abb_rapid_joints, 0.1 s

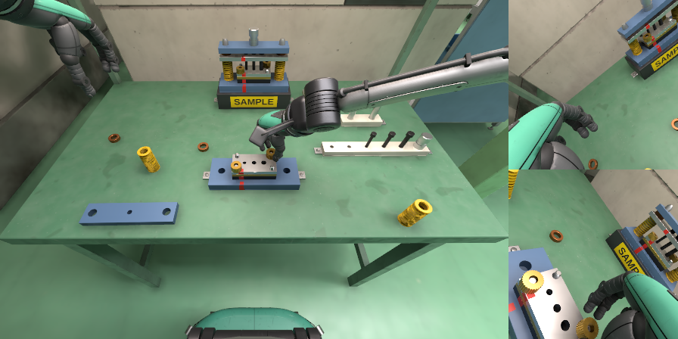R joints 121 35 -127 115 58 -40 67, 498 -40 78, 4 -2 -100, 86 51 2, 30, tips 15 25 125, 24 69 126, 6 70 125, -10 39 63, -21 39 58. L joints 96 71 -67 113 -106 82 -140, 517 286 260, -1 0 -100, -100 0 1, 71, tips 15 -4 124, 24 -89 125, 6 -89 125, -10 -40 66, -21 -39 59. Torso joints 238. Base. Head 0 44. Camera 137 -1 462, 62 0 -79, 0 -100 0
T_ROB_R: MoveAbsJ [121.3,34.8,-126.8,114.7,58.0,-40.0,66.9], vmax, fine, tool0;
T_ROB_R: g_MoveTo 29.8;
T_ROB_R: Set_thumb [14.8,24.7,124.6];
T_ROB_R: Set_index [24.2,69.3,125.5];
T_ROB_R: Set_middle [5.9,69.6,125.3];
T_ROB_R: Set_ring [-9.6,39.1,63.3];
T_ROB_R: Set_little [-21.2,39.4,57.9];
T_ROB_L: MoveAbsJ [95.5,71.0,-67.1,112.6,-106.4,82.2,-139.8], vmax, fine, tool0;
T_ROB_L: g_MoveTo 70.6;
T_ROB_L: Set_thumb [15.2,-3.7,124.3];
T_ROB_L: Set_index [23.6,-89.3,125.3];
T_ROB_L: Set_middle [5.9,-89.3,125.4];
T_ROB_L: Set_ring [-10.2,-40.5,66.0];
T_ROB_L: Set_little [-21.1,-39.3,59.2];
Set_torso [237.5];
Set_base [0.0,0.0,0.0];
Set_head [0.1,44.2];

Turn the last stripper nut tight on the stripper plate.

T_ROB_R: MoveAbsJ [125.6,34.3,-132.8,112.1,70.2,-26.2,46.2], vmax, fine, tool0;
T_ROB_R: g_MoveTo 29.9;
T_ROB_R: Set_thumb [14.2,23.9,124.0];
T_ROB_R: Set_middle [5.9,69.6,125.2];
T_ROB_R: Set_ring [-9.7,39.2,64.4];
T_ROB_R: Set_little [-21.1,39.2,59.4];
T_ROB_L: MoveAbsJ [95.6,71.1,-67.0,112.6,-106.4,82.2,-139.8], vmax, fine, tool0;
T_ROB_L: g_MoveTo 70.5;
T_ROB_L: Set_thumb [15.2,-4.0,124.3];
T_ROB_L: Set_index [23.6,-89.4,125.2];
T_ROB_L: Set_middle [5.9,-89.5,125.4];
T_ROB_L: Set_little [-21.5,-39.3,58.6];
Set_base [-0.1,0.0,0.0];
